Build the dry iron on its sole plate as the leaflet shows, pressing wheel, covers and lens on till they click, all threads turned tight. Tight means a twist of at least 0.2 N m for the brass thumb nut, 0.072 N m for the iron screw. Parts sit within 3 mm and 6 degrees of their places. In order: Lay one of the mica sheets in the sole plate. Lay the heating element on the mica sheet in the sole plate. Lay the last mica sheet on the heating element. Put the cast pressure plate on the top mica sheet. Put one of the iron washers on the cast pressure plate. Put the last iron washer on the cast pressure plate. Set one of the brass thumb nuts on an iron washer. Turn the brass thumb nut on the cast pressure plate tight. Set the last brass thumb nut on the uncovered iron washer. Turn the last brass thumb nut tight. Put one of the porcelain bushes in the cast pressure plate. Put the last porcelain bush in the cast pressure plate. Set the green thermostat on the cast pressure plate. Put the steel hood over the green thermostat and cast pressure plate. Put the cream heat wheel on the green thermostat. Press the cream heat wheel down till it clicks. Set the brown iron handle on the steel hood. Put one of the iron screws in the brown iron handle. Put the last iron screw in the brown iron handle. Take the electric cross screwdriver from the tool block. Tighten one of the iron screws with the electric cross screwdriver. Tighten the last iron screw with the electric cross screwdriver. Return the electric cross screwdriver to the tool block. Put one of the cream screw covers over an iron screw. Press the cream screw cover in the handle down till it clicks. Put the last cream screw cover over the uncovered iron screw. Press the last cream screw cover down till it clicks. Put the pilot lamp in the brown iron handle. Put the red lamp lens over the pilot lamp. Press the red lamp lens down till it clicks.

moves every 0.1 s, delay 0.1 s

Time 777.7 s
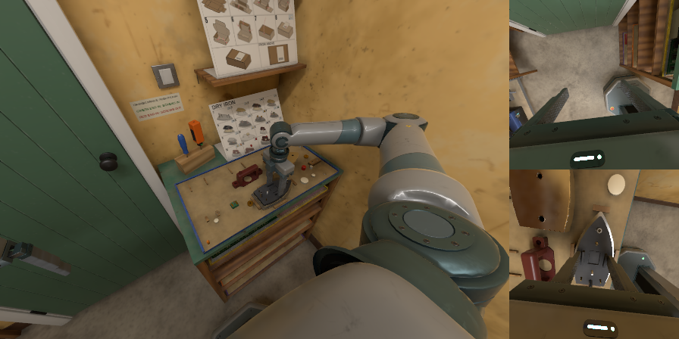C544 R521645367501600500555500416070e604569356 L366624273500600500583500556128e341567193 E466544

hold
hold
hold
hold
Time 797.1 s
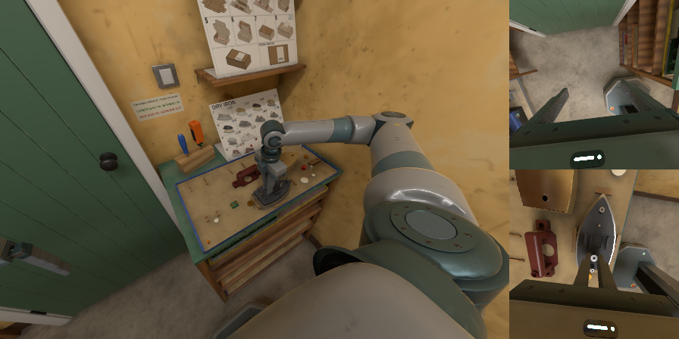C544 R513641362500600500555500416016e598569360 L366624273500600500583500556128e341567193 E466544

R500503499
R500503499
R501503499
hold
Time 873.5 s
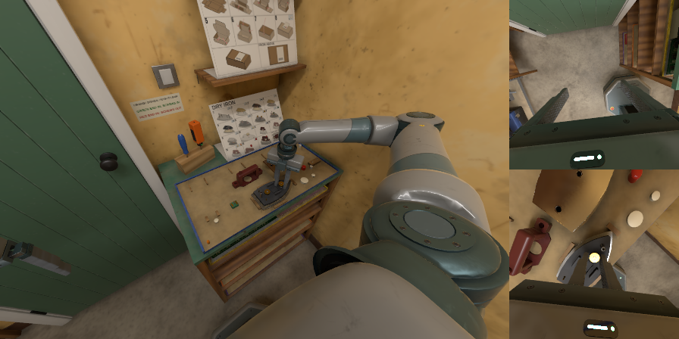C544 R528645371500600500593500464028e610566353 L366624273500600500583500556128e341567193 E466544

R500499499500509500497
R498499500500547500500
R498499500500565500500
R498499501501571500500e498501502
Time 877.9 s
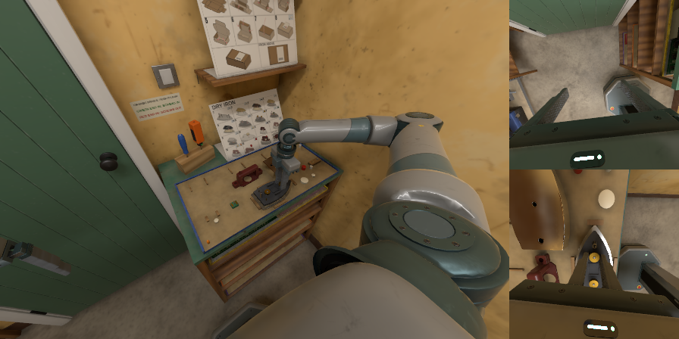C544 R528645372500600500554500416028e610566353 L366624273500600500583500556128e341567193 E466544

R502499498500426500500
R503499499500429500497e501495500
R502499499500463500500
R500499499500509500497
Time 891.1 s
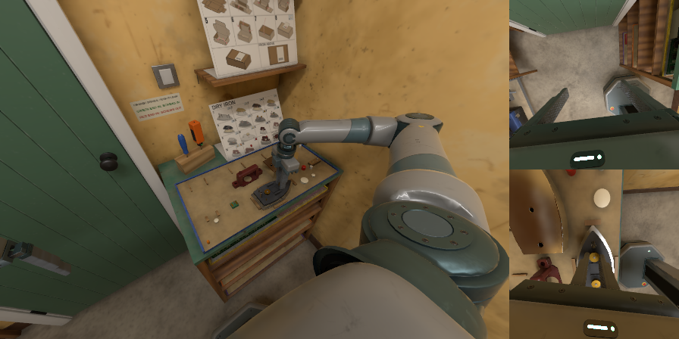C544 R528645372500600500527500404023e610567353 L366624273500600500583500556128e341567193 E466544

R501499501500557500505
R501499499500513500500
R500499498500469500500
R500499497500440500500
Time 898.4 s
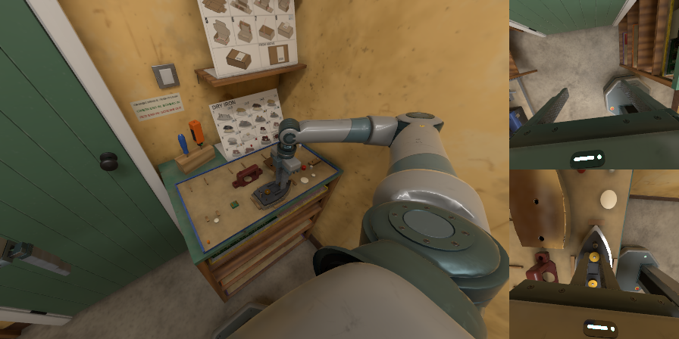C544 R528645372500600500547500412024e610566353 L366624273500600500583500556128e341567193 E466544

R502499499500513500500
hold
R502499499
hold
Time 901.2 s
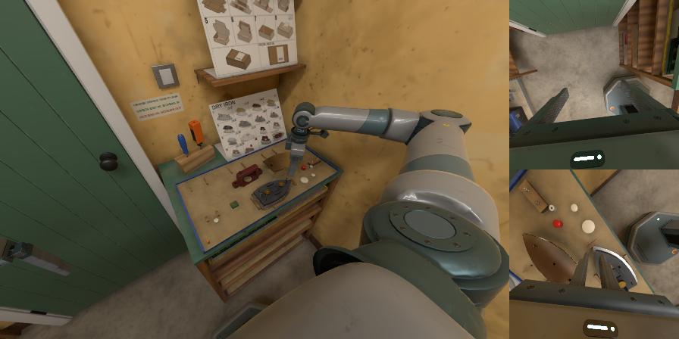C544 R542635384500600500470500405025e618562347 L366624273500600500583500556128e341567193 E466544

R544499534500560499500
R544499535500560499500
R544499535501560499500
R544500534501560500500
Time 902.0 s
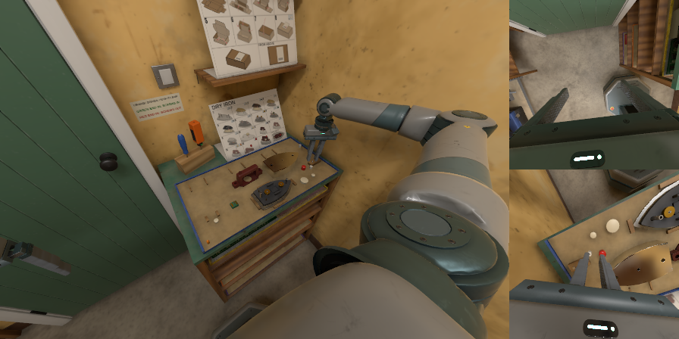C544 R569637406500600500400500505025e624560341 L366624274500600500583500556128e341567193 E466544

R505518504
R502511500501502500500
hold
R501500498501500500500
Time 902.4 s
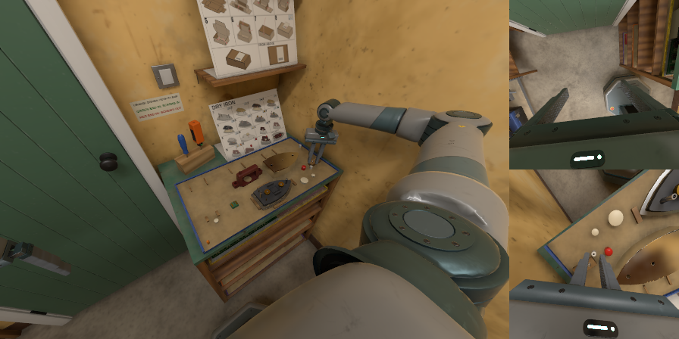C544 R571643408500600500401500515025e623560342 L366624273500600500583500556128e341567193 E466544

hold
hold
hold
hold
hold
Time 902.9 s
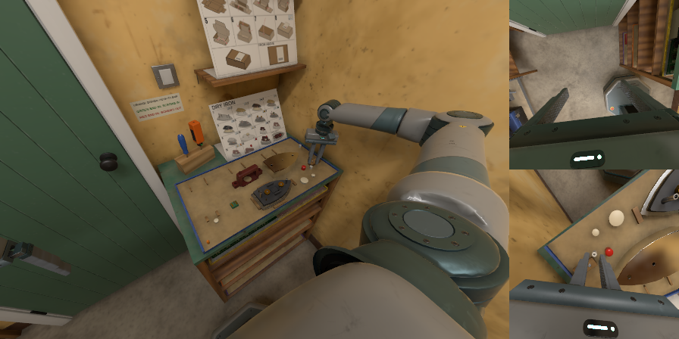C544 R572643407500600500401500515025e624560341 L366624273500600500583500556128e341567193 E466544

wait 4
R499504499
R499510498
R499513498
R500513498
R500512499
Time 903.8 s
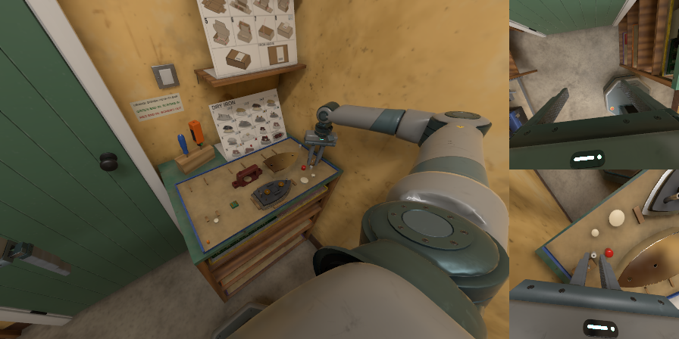C544 R571646407500600500401500515025e623561342 L366624274500600500583500556128e341567193 E466544

R500511499
R500510499
R500508499
R500506499
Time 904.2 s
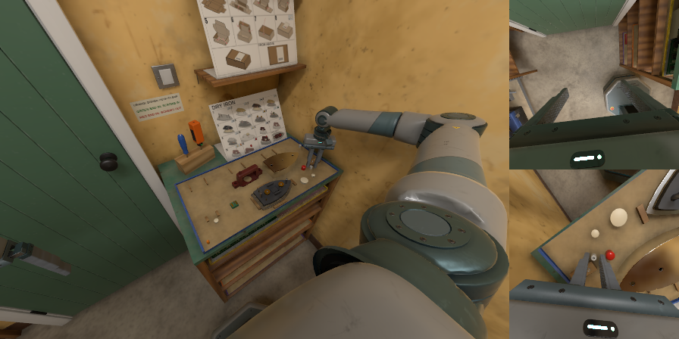C544 R571650407500600500401500515025e623562342 L366624273500600500583500556128e341567193 E466544

R500503499500500500486
hold
hold
R499498499
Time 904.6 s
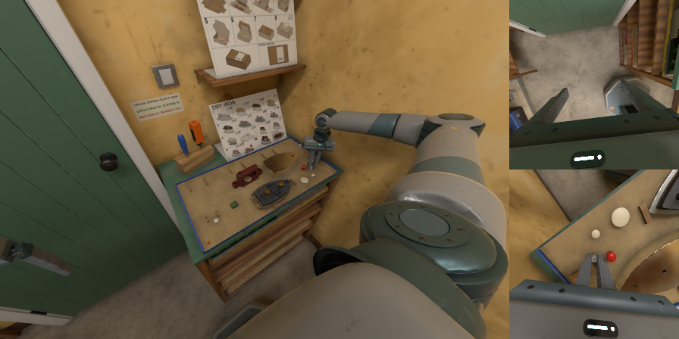C544 R571652407500600500401500515013e622562343 L366624274500600500583500556128e341567193 E466544

hold
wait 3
R499486498
R495475496500499500500
R478470486500492500500
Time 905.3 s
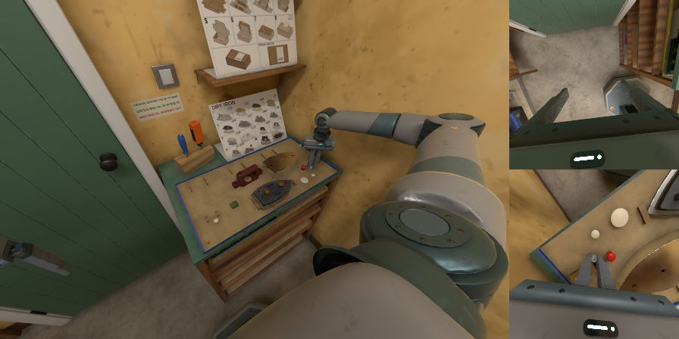C544 R571650407500600500401500515013e622562343 L366624273500600500583500556128e341567193 E466544

R459474474501485500500
R442482462501478500500
R433487456500475500500
R429490454500473500500
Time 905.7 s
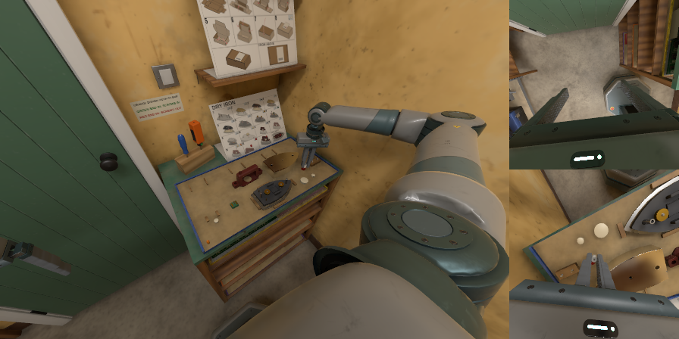C544 R558642399500600501400500498013e622561343 L366624274500600500583500556128e341567193 E466544

R428491453499473500500e471508525
R428492453499473500500e466508528
R428491452499473500500
R428491453499474501500
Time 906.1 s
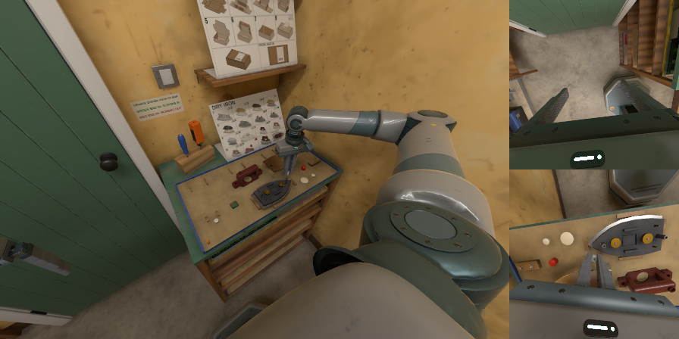C544 R534640384501600501406501467013e614564350 L366624274500600500583500556128e341567193 E466544

R431492455499475501500
R439492460500477501500
R449494466500480500500
R464497475500486500500
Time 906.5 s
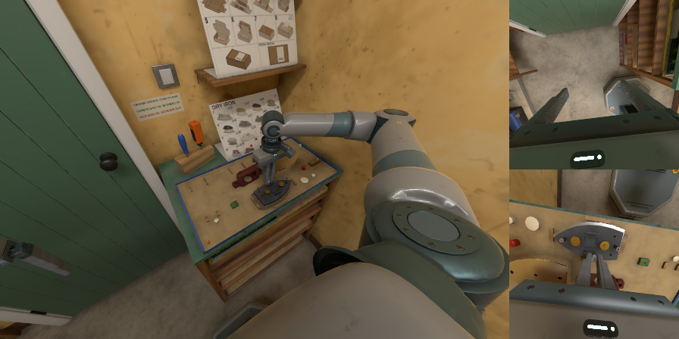C544 R512637370500600500419500442013e598568360 L366624273500600500583500556128e341567193 E466544

R477500484499492500500
R489501492
hold
R500500498500499501500
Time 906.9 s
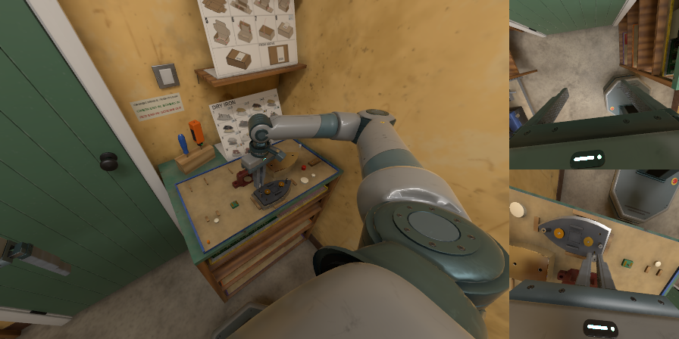C544 R504637365501600500425500434013e589570365 L366624273500600500583500556128e341567193 E466544

R501500499
hold
hold
hold
hold
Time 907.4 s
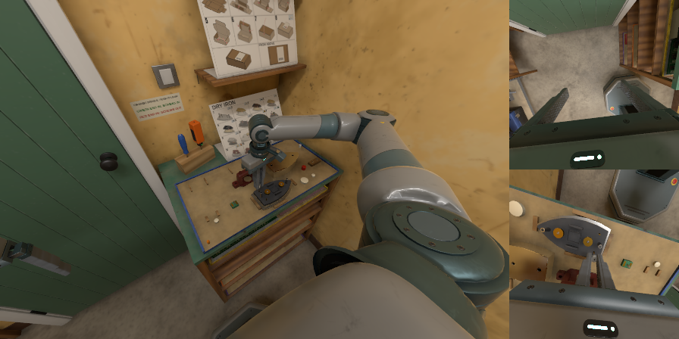C544 R504637365500600500425500434013e589570365 L366624273500600500583500556128e341567193 E466544

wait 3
R502504498
R502509497
R503511497e498501500
R502509498e499501500
R501506499
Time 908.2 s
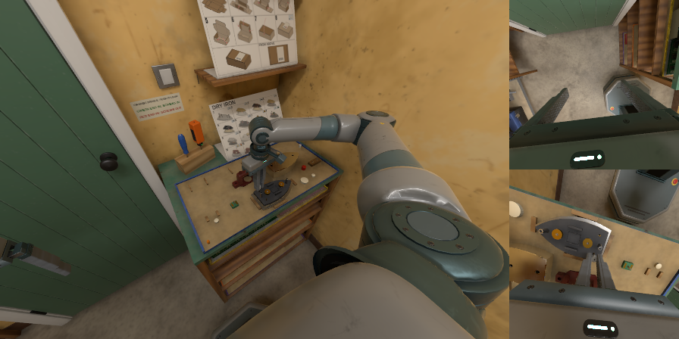C544 R504640364500600500425500434013e589571364 L366624273500600500583500556128e341567193 E466544

R501504499
R500504499
R500503499
R500503499
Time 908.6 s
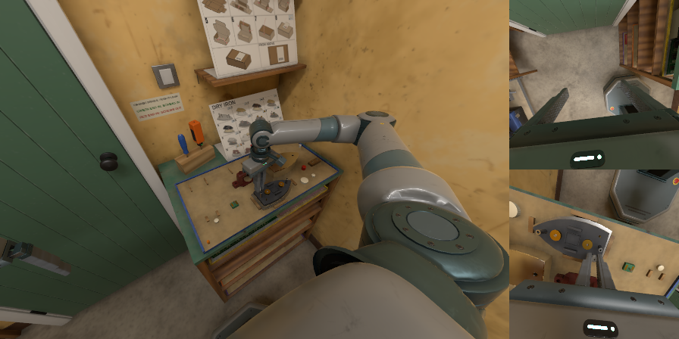C544 R504642364500600500425500434013e589571364 L366624273500600500583500556128e341567193 E466544

R501503499
hold
hold
hold
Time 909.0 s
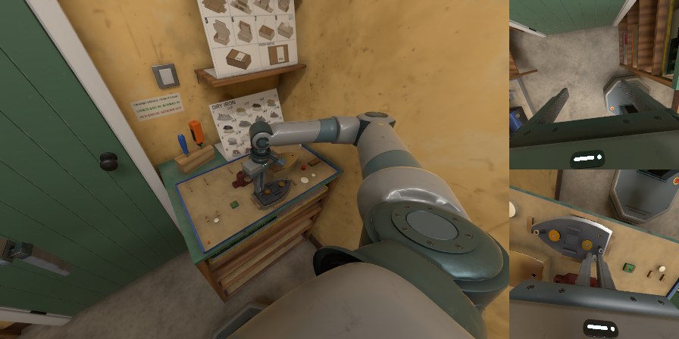C544 R504643364500600500425500434013e589571364 L366624273500600500583500556128e341567193 E466544

hold
R500503499
R500506499500500500504
R500507499
hold
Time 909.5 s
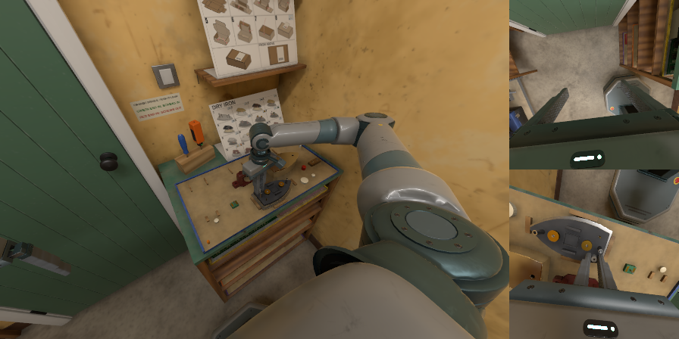C544 R504644364500600500425500434017e589572364 L366624273500600500583500556128e341567193 E466544

hold
hold
hold
R502488502500501500508
R506479507500504500500
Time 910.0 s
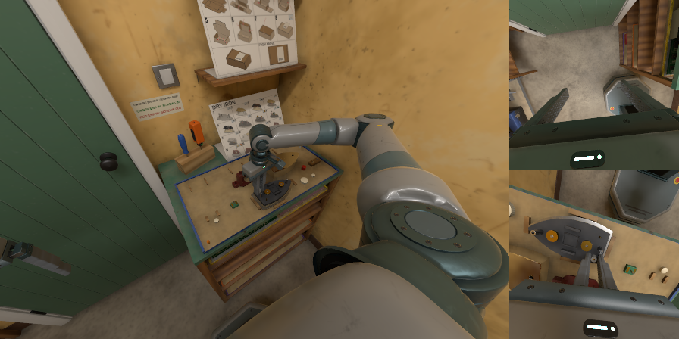C544 R504645364500600500425500434017e589573364 L366624273500600500583500556128e341567193 E466544

R518478525500514500500
R532486543500525500500
R543494559500534500500
R548497567500538500500
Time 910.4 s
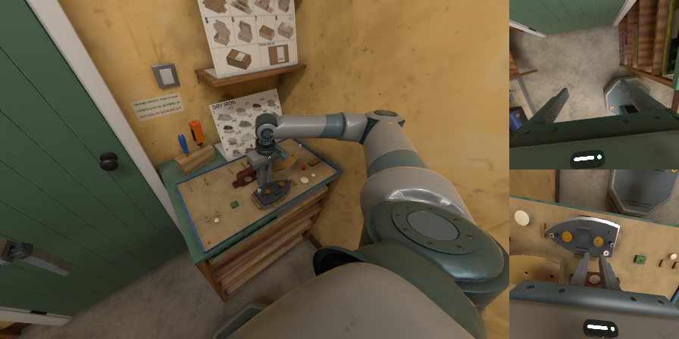C544 R510639373500600500415500448025e594569363 L366624273500600500583500556128e341567193 E466544

R550499569500539500500e521492489
R550499570501539500500e517492491
R550499570501539500500e510492495
R551499570501540499500
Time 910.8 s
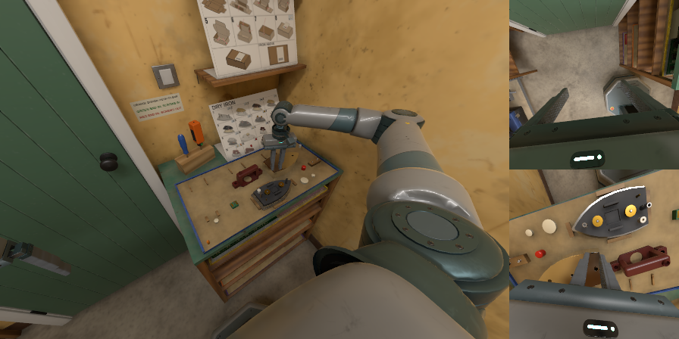C544 R526639396500600499401499490025e602567358 L366624273500600500583500556128e341567193 E466544

R550498571501540499500
R550499570501540499500
R549499570501539500500
R549499569502539499500
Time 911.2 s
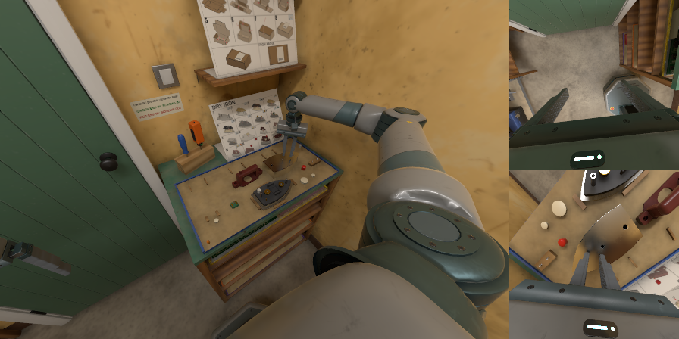C544 R543639420500600499406500535025e602566358 L366624273500600500583500556128e341567193 E466544

R547499565502537499500
R543499561502535499500
R538501554501531499500
R532502547501527499500
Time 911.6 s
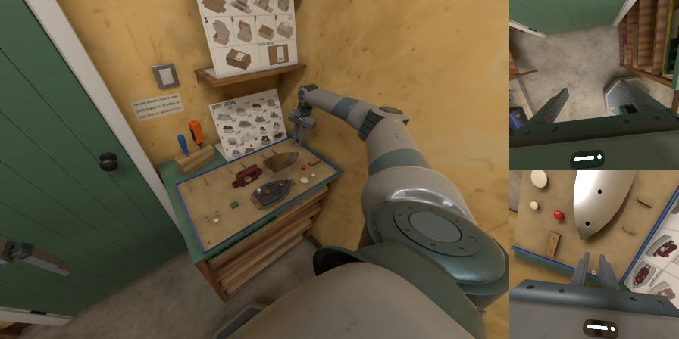C544 R558639441499600499429500571025e594567362 L366624273500600500583500556128e341567193 E466544

R523506533501519499500
R513510518
R506510507502504499500
hold
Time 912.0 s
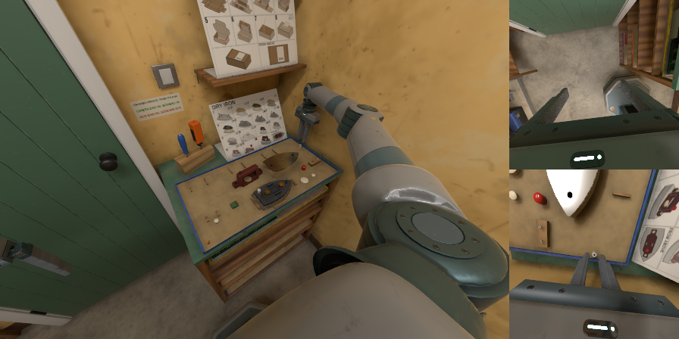C544 R566642452499600499446500584025e580568368 L366624273500600500583500556128e341567192 E466544

hold
R499500499
hold
hold
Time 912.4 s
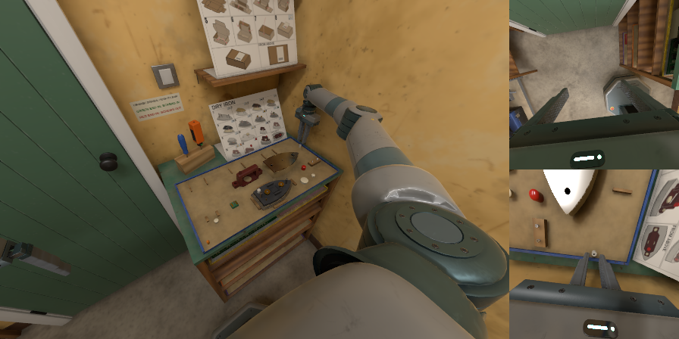C544 R566643453500600500446500584025e580569368 L366624273500600500583500556128e341567192 E466544

hold
hold
R500498498
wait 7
R500506498
R500513497
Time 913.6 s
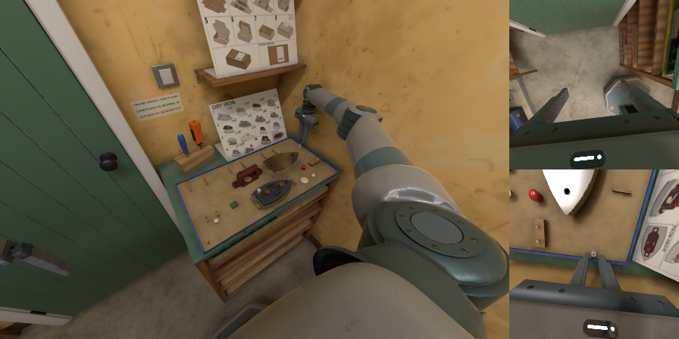C544 R566643453500600500446500584025e580569368 L366624273500600500583500556128e341567192 E466544

R499518497
R499517498
R499514499
R500511498
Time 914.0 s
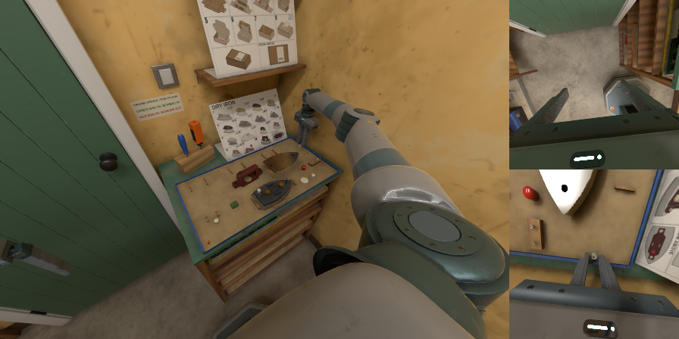C544 R566648452500600500446500584025e579571368 L366624273500600500583500556128e341567192 E466544

R501507498
R501503498500500500486
hold
hold
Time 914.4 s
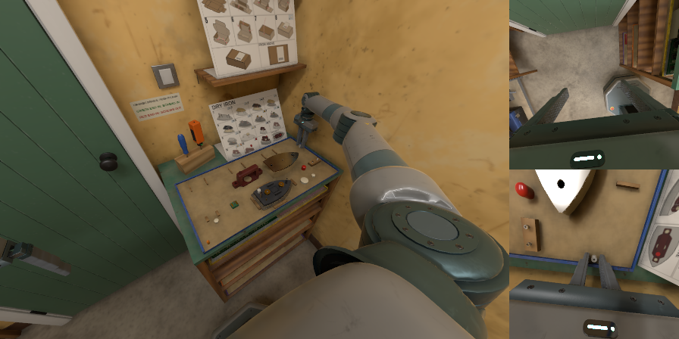C544 R566652452500600500446500584013e578573368 L366624273500600500583500556128e341567192 E466544

hold
R499498499
hold
hold
R500498498
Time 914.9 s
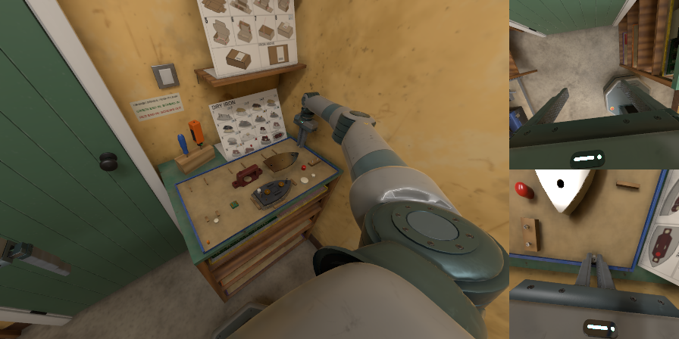C544 R566652452500600500446500584013e577573368 L366624273500600500583500556128e341567192 E466544

hold
hold
hold
R500486498e499490503
R499474496e507486500
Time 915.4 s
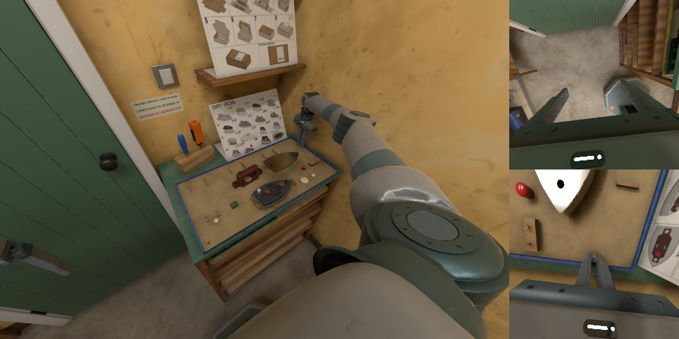C544 R566652452500600500446500584013e577573368 L366624273500600500583500556128e341567192 E466544

R494463487500496500500e523482495
R488463474500492500500
R479472460500486500500
R473484448500482500500
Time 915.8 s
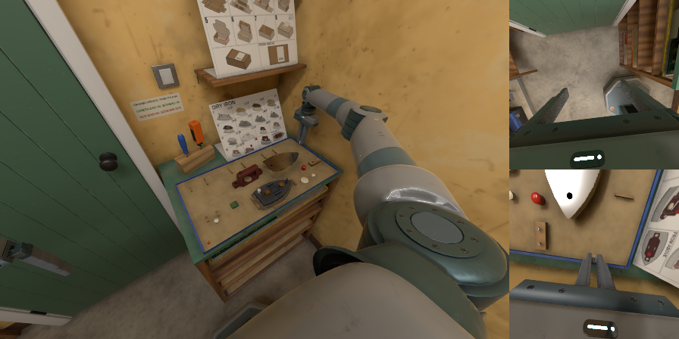C544 R564642449500600500443500582013e585568366 L366624273500600500583500556128e341567192 E466544

R467493439500479500500
R463496432499477500500
R460497427499475501500e530494483
R460497425498474501500
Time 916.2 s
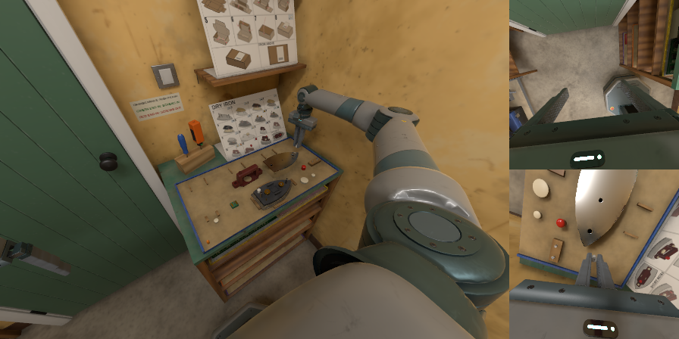C544 R554638432501600501426500568013e600566359 L366624273500600500583500556128e341567193 E466544

R460497424498474501500
R459497424498474501500
R459498424499474500500
R459498425499474500500
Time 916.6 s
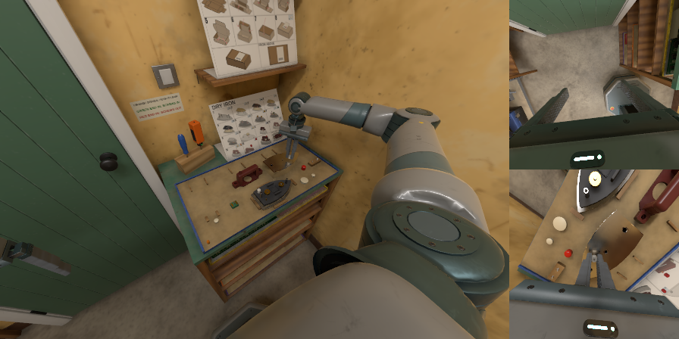C544 R541637408500600501410500543013e608564355 L366624273500600500583500556128e341567193 E466544

R459497425499474500500
R459497425498473501500
R460497426498474501500e482504511
R460498427499474500500
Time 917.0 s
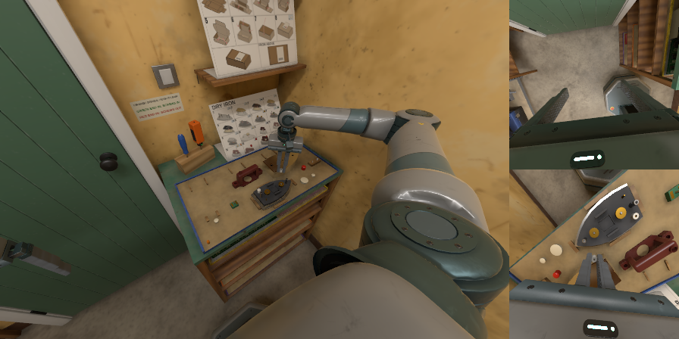C544 R528637384501600501401500515013e608565355 L366624273500600500583500556128e341567193 E466544

R463498433499476500500
R468498441499479500500
R476499455499484500500
R484501470499490501500
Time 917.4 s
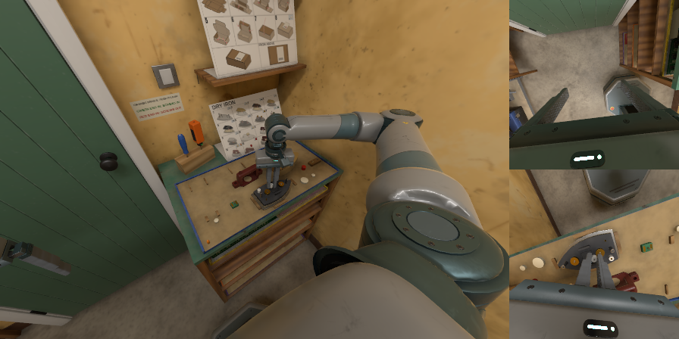C544 R516636362501600501401501487013e600567359 L366624273500600500583500556128e341567193 E466544

R492502483
R497502492499498500500
R499501496499499500500
hold
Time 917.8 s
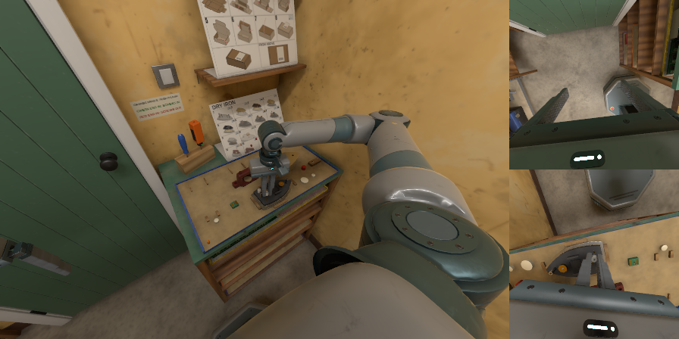C544 R511637354500600501402500479013e596569362 L366624273500600500583500556128e341567193 E466544

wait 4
R501500500
hold
hold
R501499500
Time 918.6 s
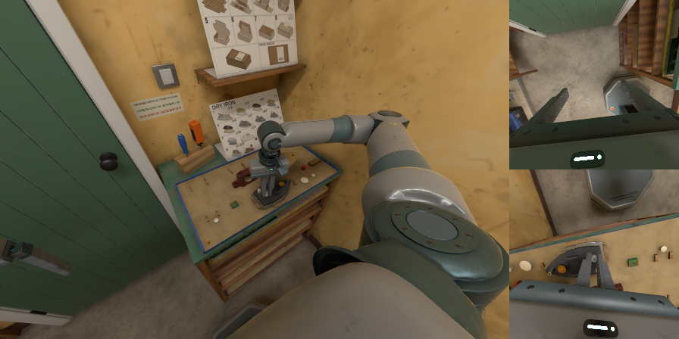C544 R511637354500600500402500478013e596569362 L366624273500600500583500556128e341567193 E466544

hold
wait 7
R501505497
R502509496
R502511495
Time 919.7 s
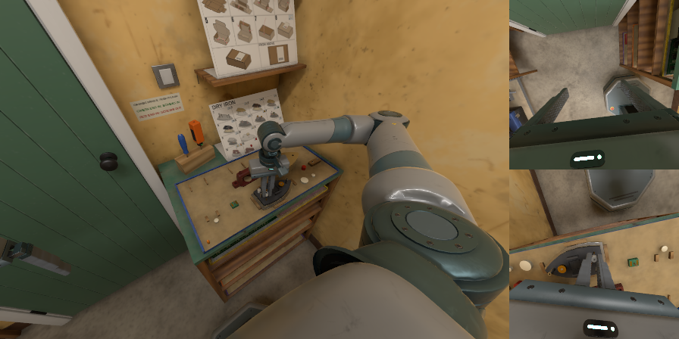C544 R511638354500600500402500478013e596569362 L366624273500600500583500556128e341567193 E466544

R502509497
R501507498
R501505499
R500504499
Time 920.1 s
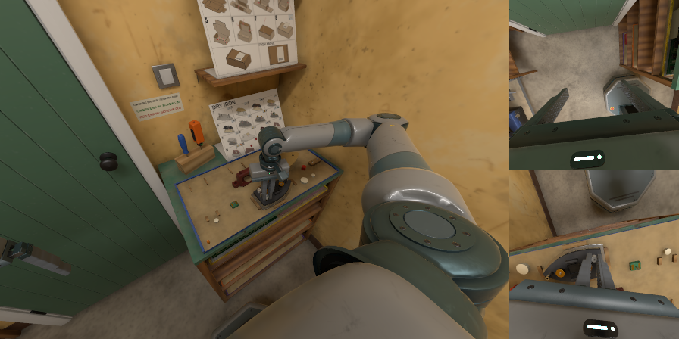C544 R512641353500600500402500478013e596571361 L366624273500600500583500556128e341567193 E466544

R500503500
R500503499
R501502499
R501501499
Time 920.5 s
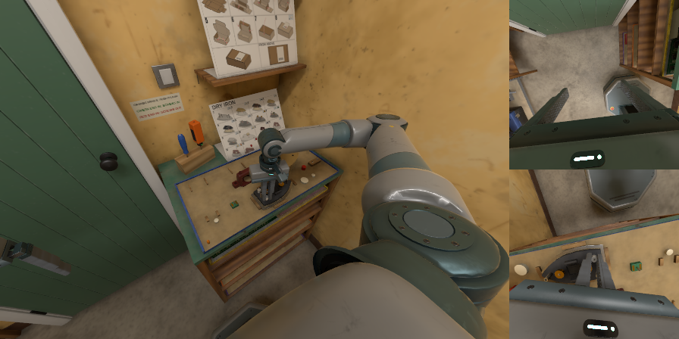C544 R512642353500600500402500478013e596572361 L366624273500600500583500556128e341567193 E466544

hold
hold
R500504499
R500507499500500500504
R500507499
